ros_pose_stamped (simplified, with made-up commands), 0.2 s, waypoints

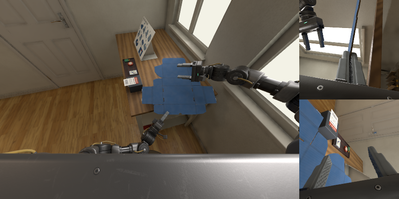R 611 -184 1055, 38 89 -27, 14 23 96, 70. L 431 -121 839, 73 -63 27, 35 0 -94, 3. Base. Head 0 56. Camera 122 -1 1468, 56 0 -83, 0 -100 0
right_pose: {position: {x: 0.6114, y: -0.1844, z: 1.0547}, orientation: {x: 0.174, y: 0.778, z: 0.594, w: 0.109}}
right_gripper: {position: 0.0703}
left_pose: {position: {x: 0.4305, y: -0.1207, z: 0.8386}, orientation: {x: -0.186, y: 0.575, z: -0.682, w: 0.413}}
left_gripper: {position: 0.0026}
base: {forward: 0.0000, left: 0.0000, turn_left: 0.000}
head: {pan: 0.002, tilt: 0.976}

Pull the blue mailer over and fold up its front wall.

right_pose: {position: {x: 0.6113, y: -0.1841, z: 1.0549}, orientation: {x: 0.174, y: 0.778, z: 0.594, w: 0.109}}
left_pose: {position: {x: 0.4162, y: -0.0919, z: 0.8395}, orientation: {x: -0.162, y: 0.557, z: -0.689, w: 0.434}}
left_gripper: {position: 0.0000}
base: {forward: 0.0002, left: 0.0000, turn_left: 0.000}
